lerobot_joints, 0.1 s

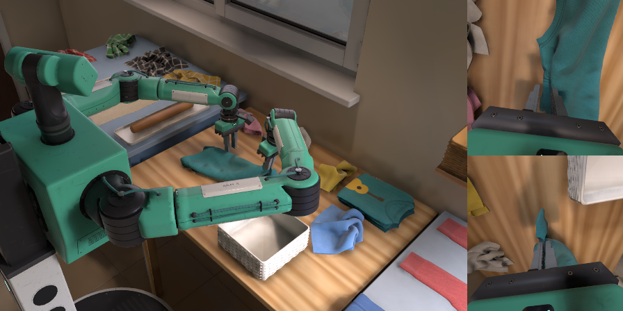R joints 93 35 -99 87 -80 73 -41, 659 -149 127, 0 21 -98, -100 0 0, 4. L joints 79 20 -85 72 84 -85 -38, 687 75 66, -3 -8 -100, -100 0 4, 23. Torso joints 568. Base. Camera -235 -946 1114, 53 58 -62, 74 -68 0
{"right_j1.pos": 92.6, "right_j2.pos": 35.3, "right_j3.pos": -98.9, "right_j4.pos": 86.6, "right_j5.pos": -79.6, "right_j6.pos": 73.4, "right_j7.pos": -40.9, "right_grip.pos": 4, "left_j1.pos": 78.7, "left_j2.pos": 20.2, "left_j3.pos": -85.0, "left_j4.pos": 72.2, "left_j5.pos": 83.8, "left_j6.pos": -85.2, "left_j7.pos": -38.3, "left_grip.pos": 21, "t1.pos": 567.7, "forward.pos": 0.0, "left.pos": 0.0, "turn_left.pos": 0.0}

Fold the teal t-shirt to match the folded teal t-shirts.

{"right_j1.pos": 92.6, "right_j2.pos": 35.3, "right_j3.pos": -98.9, "right_j4.pos": 86.7, "right_j5.pos": -79.6, "right_j6.pos": 73.4, "right_j7.pos": -40.9, "right_grip.pos": 5, "left_j1.pos": 78.0, "left_j2.pos": 17.7, "left_j3.pos": -85.4, "left_j4.pos": 68.7, "left_j5.pos": 84.1, "left_j6.pos": -85.9, "left_j7.pos": -39.1, "left_grip.pos": 21, "t1.pos": 567.7, "forward.pos": 0.0, "left.pos": 0.1, "turn_left.pos": 0.0}
